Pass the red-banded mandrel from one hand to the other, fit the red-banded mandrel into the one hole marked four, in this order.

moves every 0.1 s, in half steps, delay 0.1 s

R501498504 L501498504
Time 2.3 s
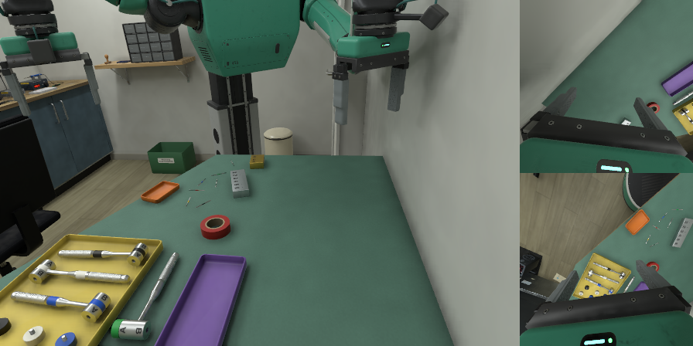C526 R404534404500600501589499546110e355442474 L545544387500600501411500455110e564525471

R501500504
R498506506500498500500
R497520512502496501500e488526490
R497536518504494501500e481544486
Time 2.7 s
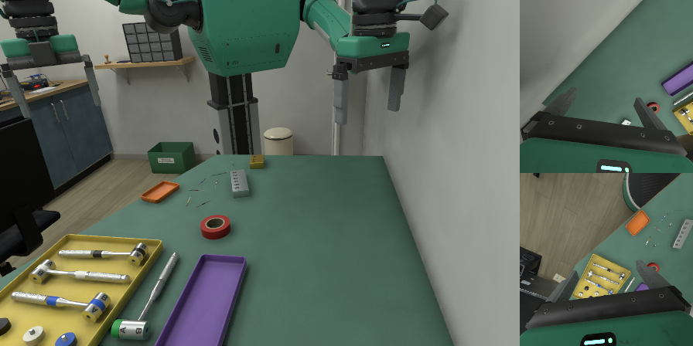C526 R404536405500600501589499546110e355442474 L545544387500600501411500455110e564525471

R497550524506492500500e477556485
R500562529506490500500e473568484
R507574533508486500500e473580478
R519584536508480500500e477592471
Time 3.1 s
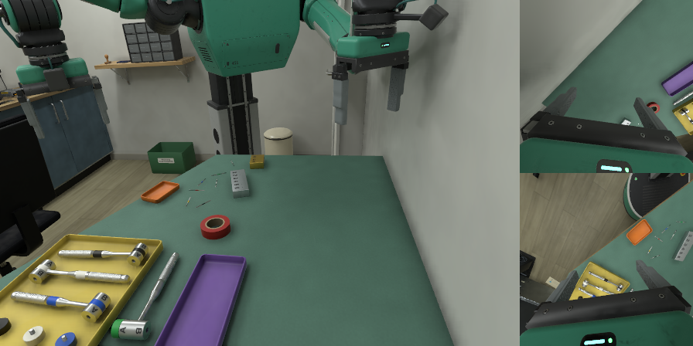C526 R404548410501600506585496552110e350453473 L545544387500600501411500455110e564525471

R531588540508476500500e482606466
R545590541506474500500e487612465 L501498502
R557588543504470499500e499612460
R569582542502466499500e508616455
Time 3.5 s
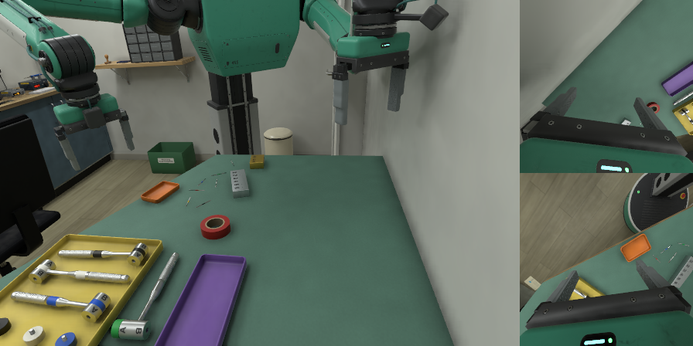C526 R414571419499599512571492570110e345480464 L545544387500600501411500455110e564524471

R580574541501466498500
R589564539499464498500
R589556539497464497500e536596452
R590544535493464496500e543580452
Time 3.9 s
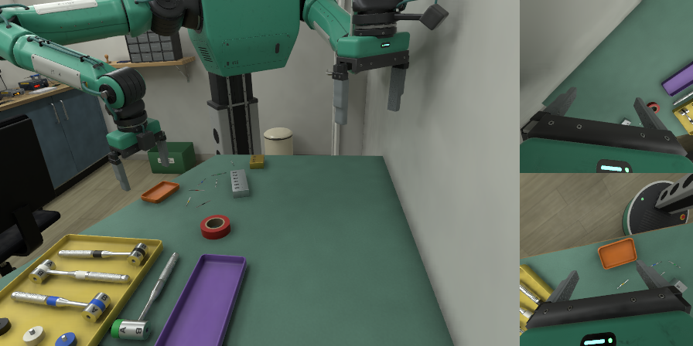C526 R430585426498599512552491585110e349498457 L545544387500600501411500455110e564524471

R587532530491466495500e546572455
R581524531491468495500e547562459
R570516526493472496500e545552465
R558510522493478496500e541542472
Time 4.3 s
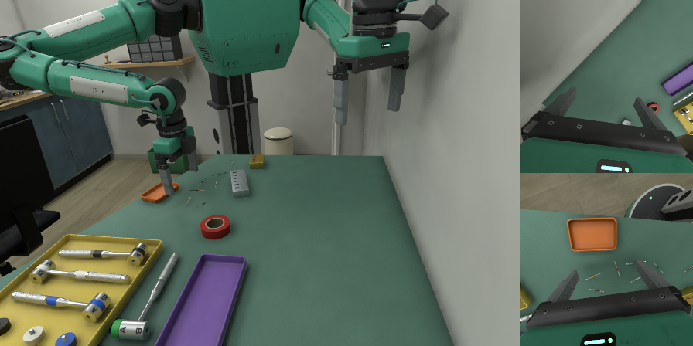C526 R450592433499600504526496596110e361517445 L545544387500600501411500455110e564524471

R545506519492484498500e531530478
R532502513494488498500e523520484
R519500507
hold
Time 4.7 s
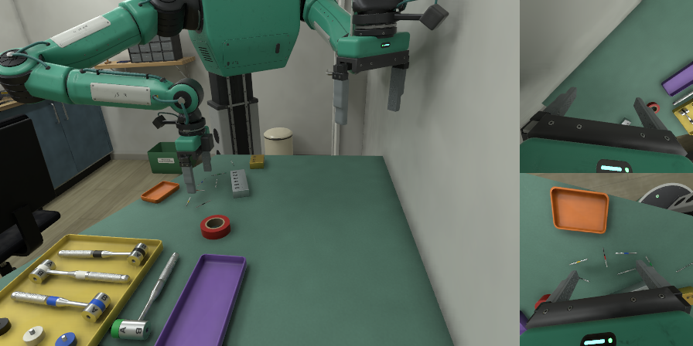C526 R457593435500600500517500598110e365521442 L545544387500600501411500455110e564524471

hold
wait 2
R501496504
hold
R501496504
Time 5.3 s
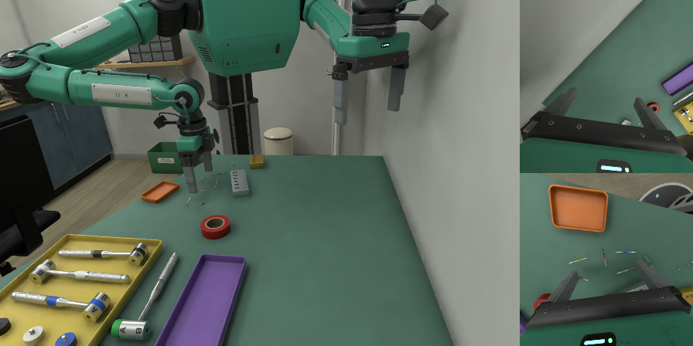C526 R457593435500600500518500598110e366522441 L545544387500600501411500455110e564524471

hold
hold
R501500502500500500460
R501502502500498500460
R499506502498498499460
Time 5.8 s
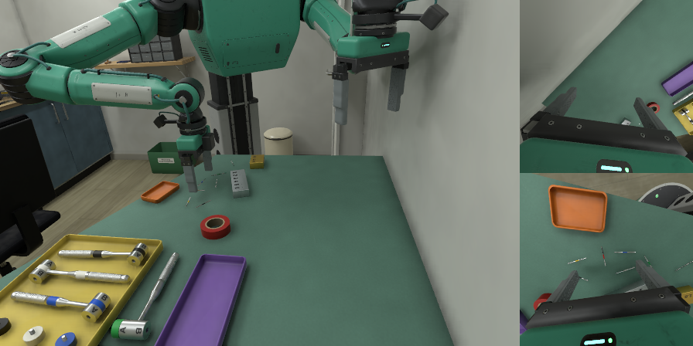C526 R457593435500600500517500598087e366522441 L545544387500600501411500455110e564524471

R500508500498500499460
R500510500500500500460
R501514502500500500472
R501516502
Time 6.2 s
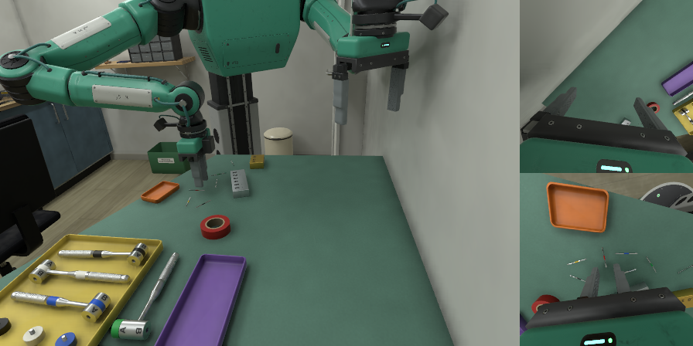C526 R457595435500600500517500599018e366523442 L545544387500600501411500455110e564524471

R499516502
R499514502
R501510502
R501508502
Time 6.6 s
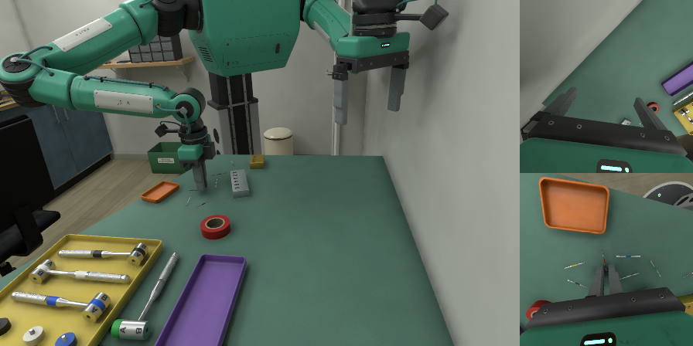C526 R457600435500600500517500599009e367524442 L545544387500600501411500455110e564524471

R501506502
hold
R499504502500500500491
hold
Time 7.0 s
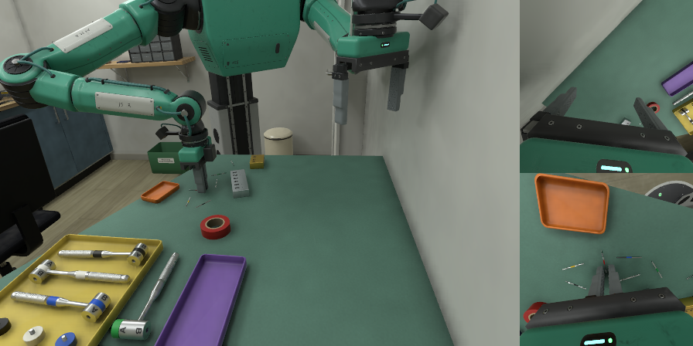C526 R457600435500600500517500599009e367525442 L545544387500600501411500455110e564524471

hold
hold
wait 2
R500496500
R500490500
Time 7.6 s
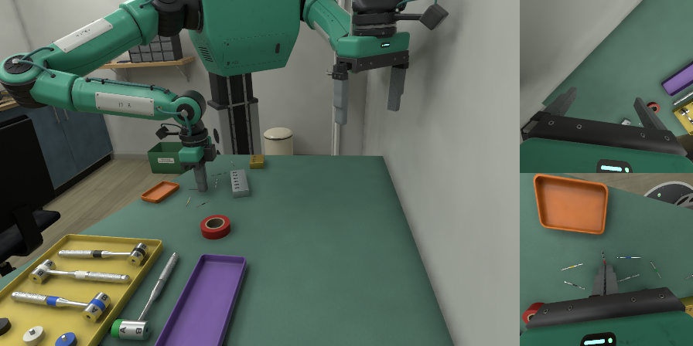C526 R457600435500600500517500599001e367525442 L545544387500600501411500455110e564524471

R500488500 Le518486501
R501492502 Le535472499
Le537468500
Le535464499
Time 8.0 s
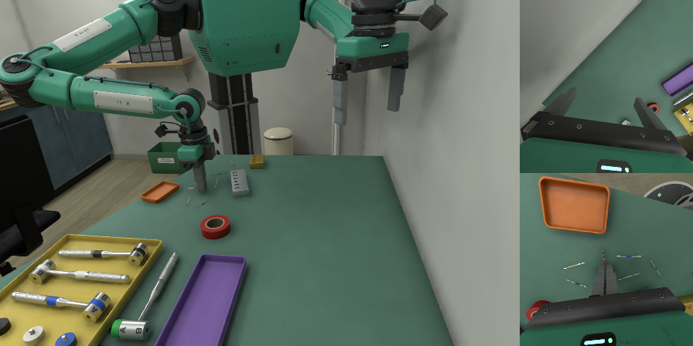C526 R457599435500600500517500599001e366524442 L545544387501600501411501455110e569522471

L499502504
hold
hold
R499498502
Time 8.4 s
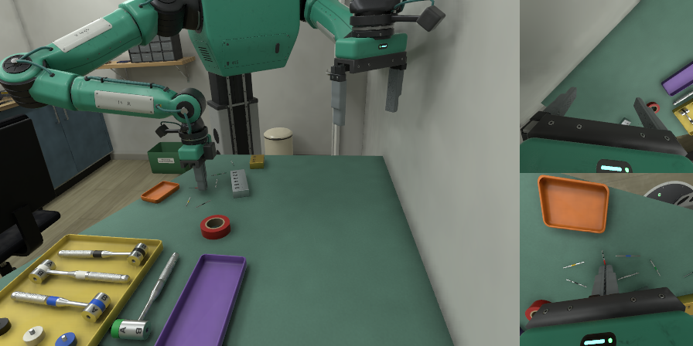C526 R457599435500600500517500599001e367524442 L545545387500600501411500455110e569522471

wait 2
L501502502498500499500
L498508499492498498500
L495516496485496494500
L491522495477494492500e515530514
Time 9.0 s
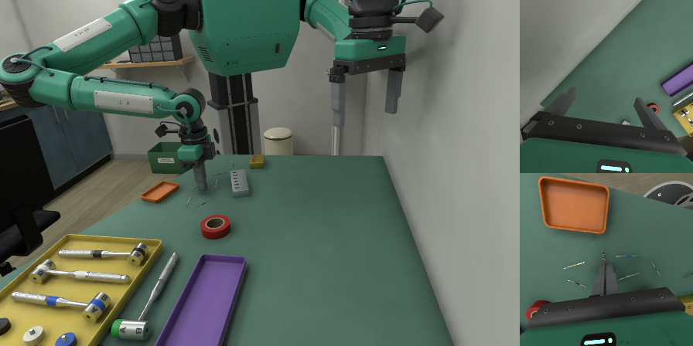C526 R457599435500600500517500599001e366524442 L544546386501600497411500454110e569525472

L482530497472494494500e521538520
L483540501468494497500e524550527
R512496501 L510498501499500502500
L512500501
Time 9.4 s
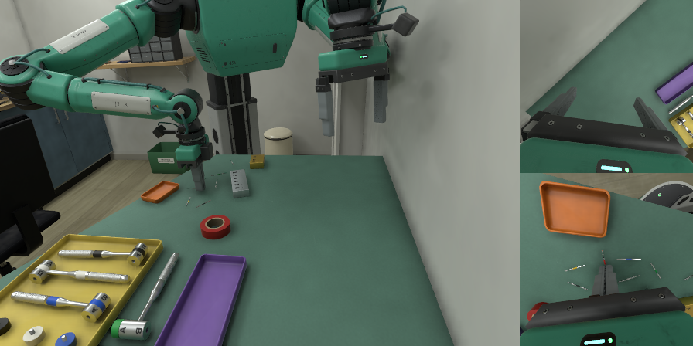C526 R456599435501600500517500599001e367525442 L540549385505599487412498452110e571528474

L514500502
R506498502
hold
R505498504 L508500502
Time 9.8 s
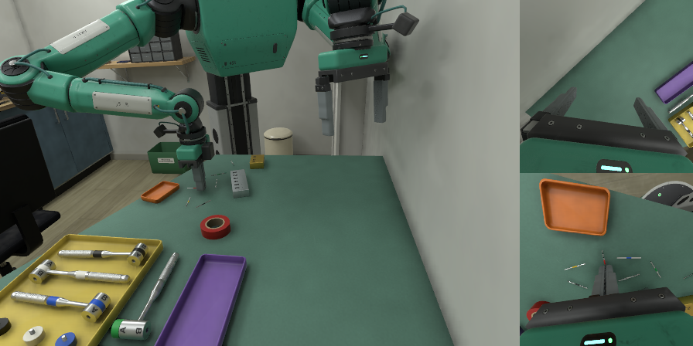C526 R456599435501600500517500599001e367525441 L540549385505599486412498452110e571528474

R503498503 Le486502498
hold
Le482508499
R500500500 L504500501
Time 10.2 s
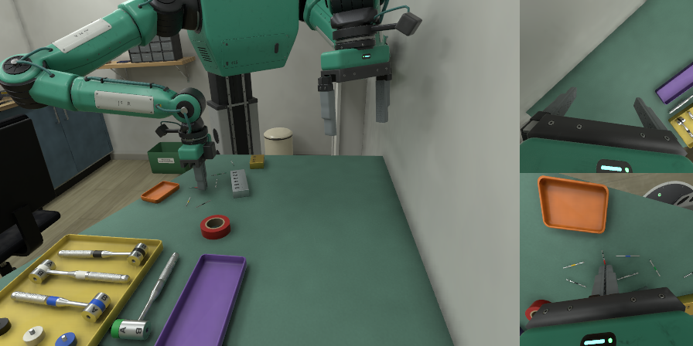C526 R457599435500600500517500599001e367525441 L541549386505599486412498452110e570529474

hold
R497496503 L495494505
hold
R499498504 L501498504
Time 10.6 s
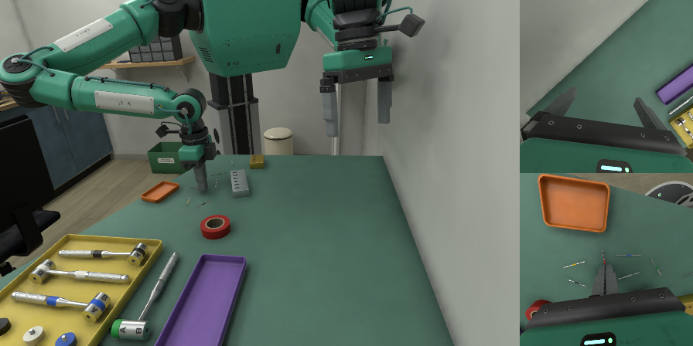C526 R457599435500600500517500599001e366524442 L541549385505599487412498452110e568530474

Le488504499
L506498502e475512499
Le469512498
L501498504
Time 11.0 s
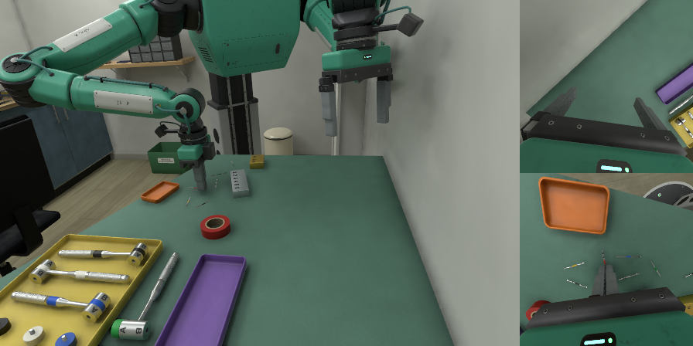C526 R457599435500600500517500599001e366524442 L541549385505599487412498452110e564532474

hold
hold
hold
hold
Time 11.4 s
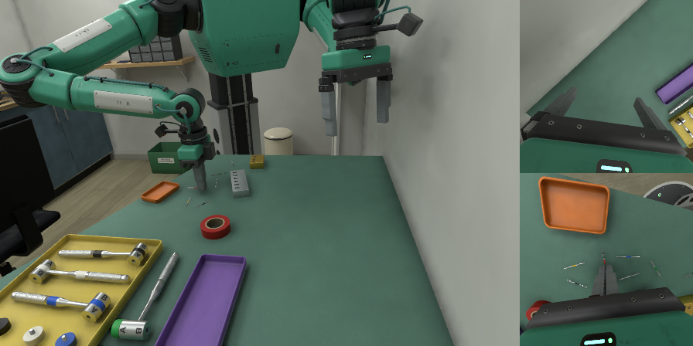C526 R457599435500600500517500599001e366524442 L541549385505599487412498452110e564533474

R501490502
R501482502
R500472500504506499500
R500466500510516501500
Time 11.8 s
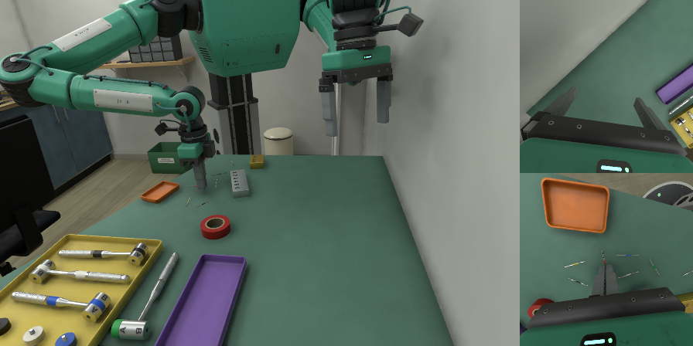C526 R457597435500600500517500598002e366523442 L541549385505599487412498452110e564533474

R501462496519530499500
R503462490526542497500
R503464488530546498500
R503468488532546498500
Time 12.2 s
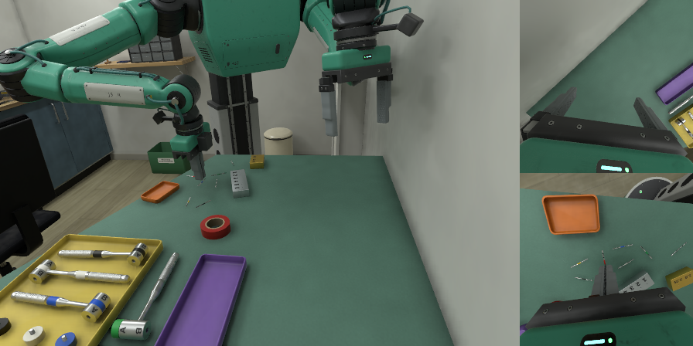C526 R457590433503599513537487592001e365520442 L541549385505599487412498452110e564533474

R505472489530546498500
R505476489530548498500
R505484489530548498500
R506488487530546498500
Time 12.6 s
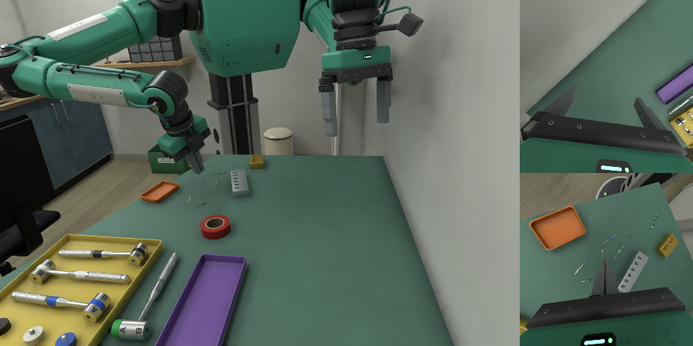C526 R458584430513593533566467567001e364518442 L541549385505599487412498452110e564533474

R506492487530546498500
R506494485530546498500
R506496485530546498500
R508494486530548498500
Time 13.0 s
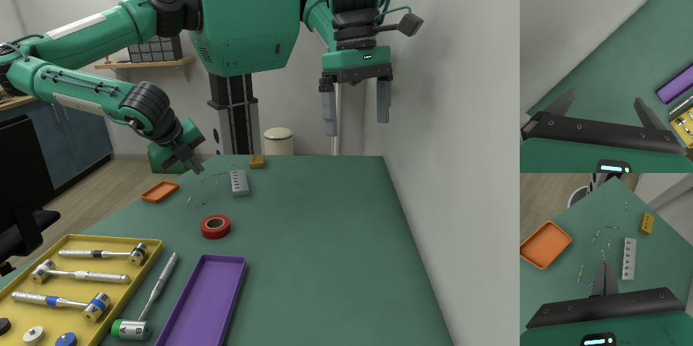C526 R459582427529583547584454530001e362518443 L541549385505599487412498452110e564533474

R508494486530548498500
R507494483528546497500
R507494481528546497500
R507494481530548498500
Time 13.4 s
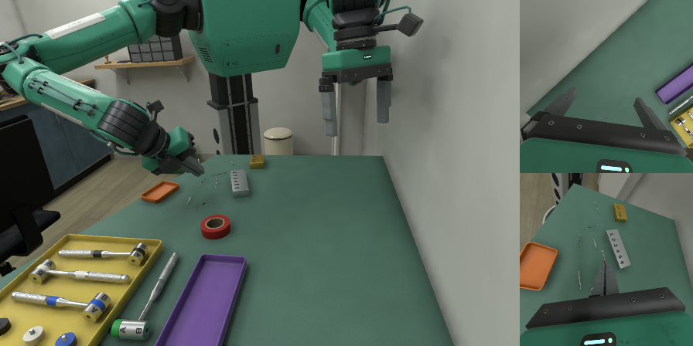C526 R461581422550570551585451483001e359517446 L541549385505599487412498452110e564533474

R507494481530548498500
R505494481530546498500e489490509
R506494479530546498500e490486507
R506496477528548497500e491494510
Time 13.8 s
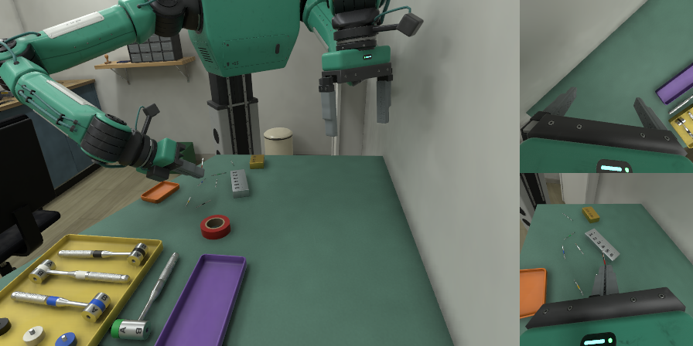C526 R462580418567559545574457447001e357515448 L541549385505599487412498452110e564533474

R506496479528548497500e490496512
R506494479528546497500e491492510
R505494481523538498500
R502496486519530499500
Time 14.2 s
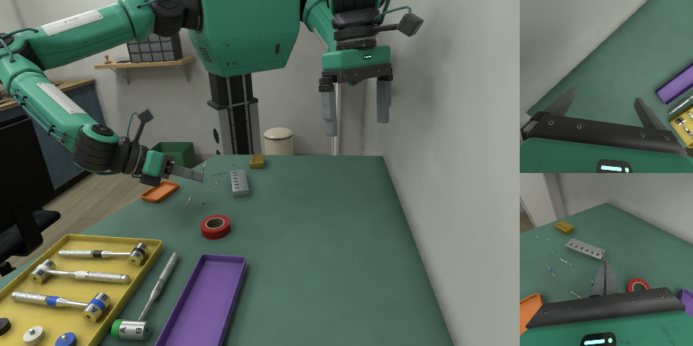C526 R463579411583548529545474414001e354512451 L541549385505599487412498452110e564533474

R502498492513520497500
R501498496507512498500
hold
R501498502500502500500
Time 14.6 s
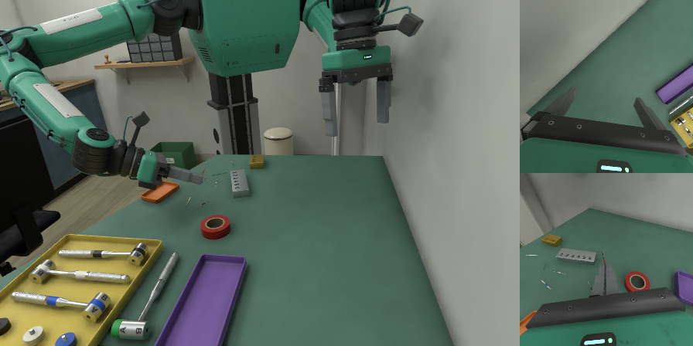C526 R464579409587545521532482407001e354511452 L541549385505599487412498452110e564533474

hold
hold
hold
L498498501496498499500
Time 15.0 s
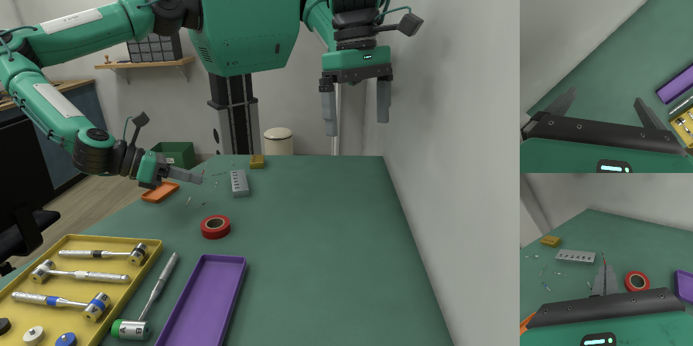C526 R464579409587545521532482407001e354511452 L541549385505599487412498452110e564533474

L490498499491496493500
L478500498485494487500e496506501
L462500496477490485500e499508504
L445502495469490483500e498512506
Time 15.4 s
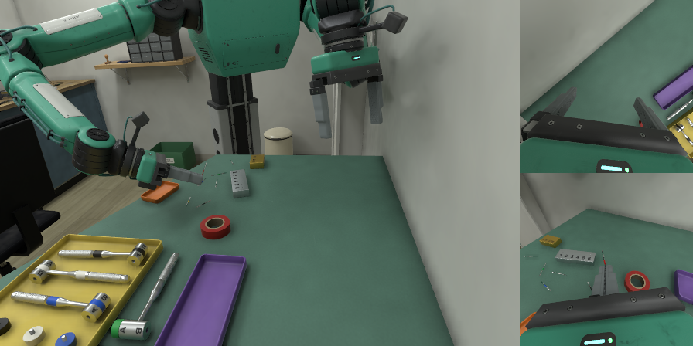C526 R464579409587545521532482407001e353511452 L536550384514596476415499448110e564535475

L425506500461492483500e496518507
L406512509456496488500e497524512
L388516523452502493500e496526513
L373524539452508499500e496526513
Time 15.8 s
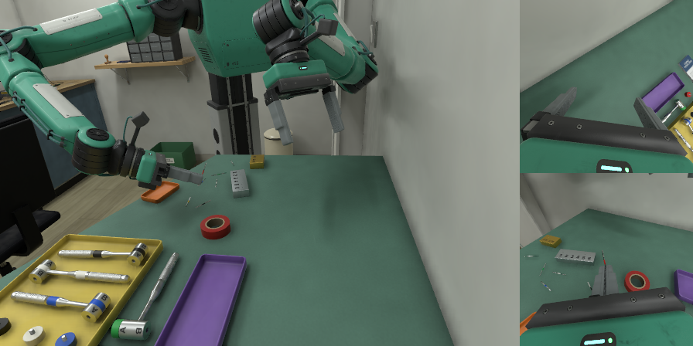C526 R464579409587545521532482407001e353511452 L519551384524584451416492446110e563538477

L364532558456514509500e498528516
L363536574463518515500e498526516
L368540586470522519500e498524514
L383540592478524521500e499522512
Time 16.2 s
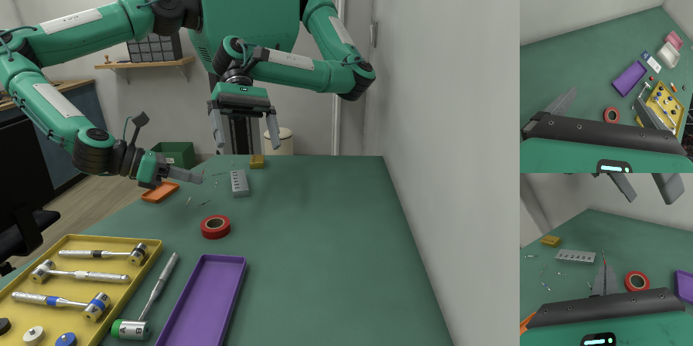C526 R464579409587545521532482407001e354511452 L489559398512565425413471461110e563544480

L405534588486522519500e499518512
L430526574491518516500e499514510
L454518552497512512500e500508506
R501498502 L480510528500506506500e499504502
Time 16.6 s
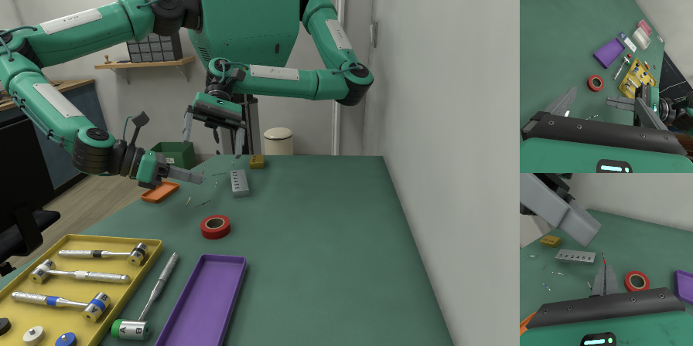C526 R464579409587545521532481407001e354511452 L470566415492557418413456477110e563548483

hold
hold
hold
hold
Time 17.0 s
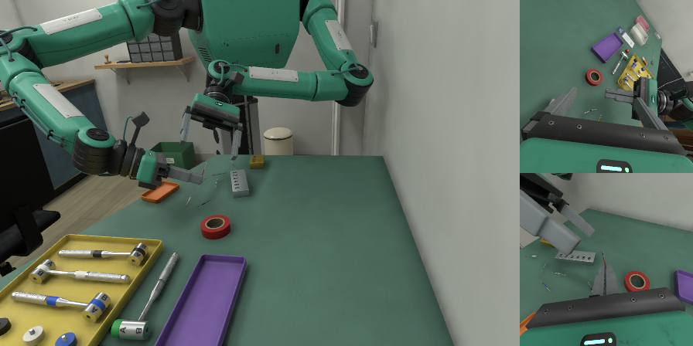C526 R464579409587545521532481407001e354512452 L468567417490557419413455479110e563549483

hold
hold
L503496505
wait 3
L499500498498500501460
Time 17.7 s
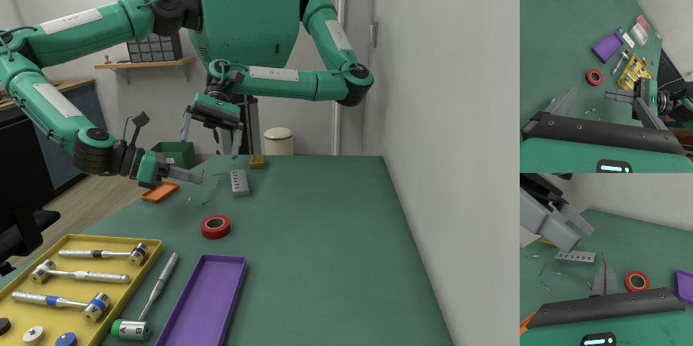C526 R464579409587545521532482407001e354511452 L468567417490557419413455479110e563549483

L498504491498500501460
L499506489499502502460
L499506487499502502460
L499504489498500501460
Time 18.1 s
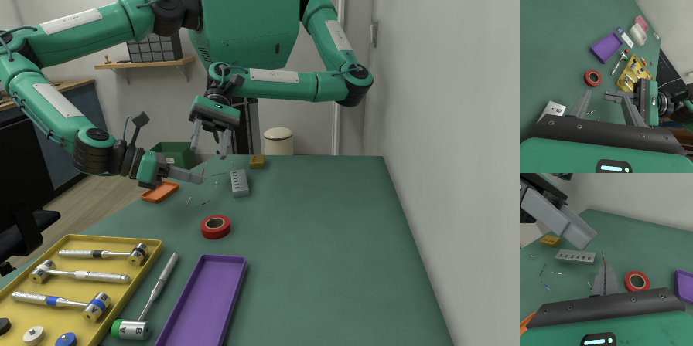C526 R464579409587545521532482407001e354511452 L468568415489557418414454480048e563549483

L499502496498500501475
L500498500
hold
hold
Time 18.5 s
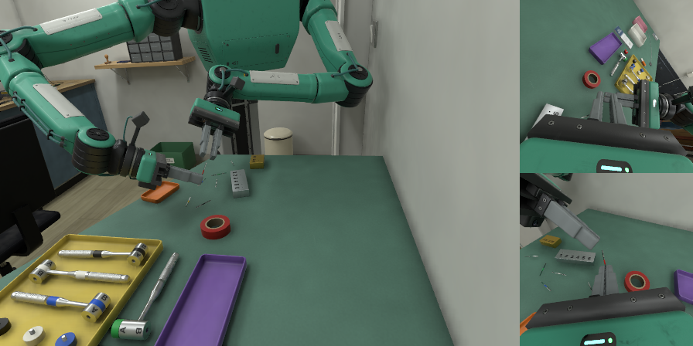C526 R464579409587545521532482407001e354511452 L468569413489556418414453480013e563550483

hold
L498506493
L497512482
L498514479499500502500
L499510483
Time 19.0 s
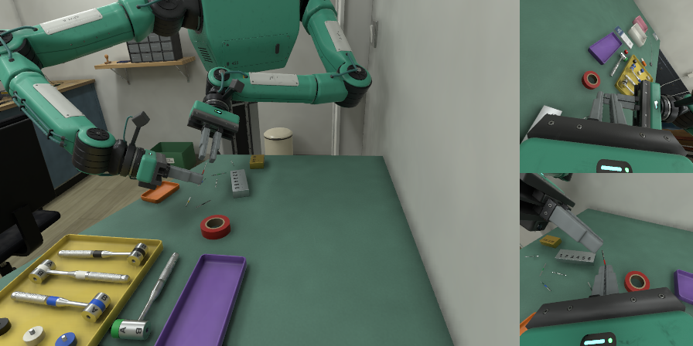C526 R464579409587545521532482407001e354511452 L467571410488556418414453480013e562550484

L499506489e495494495
L500502494
L501500498
hold
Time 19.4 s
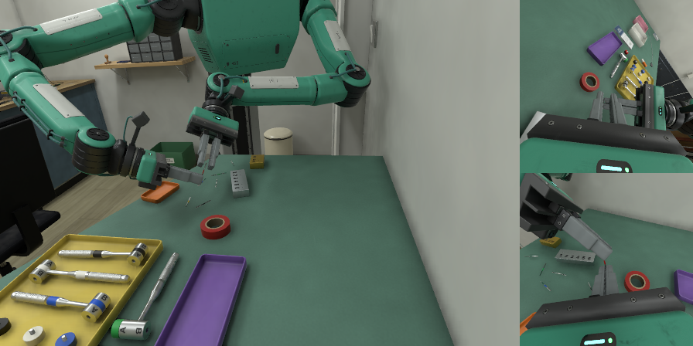C526 R464579409587545521532482407001e354512452 L467572407488555418414452480013e561549483

L499498504500500500487
hold
hold
hold
